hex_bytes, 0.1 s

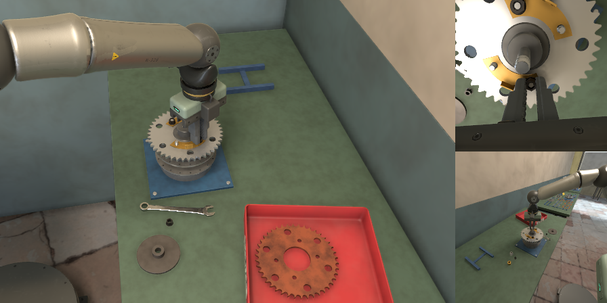R -32 654 663, 0 100 0, 72 0 70, 11. Camera 777, 3 73 69, 100 -4 0

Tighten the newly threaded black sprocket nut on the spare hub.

800800800800800A99FFF
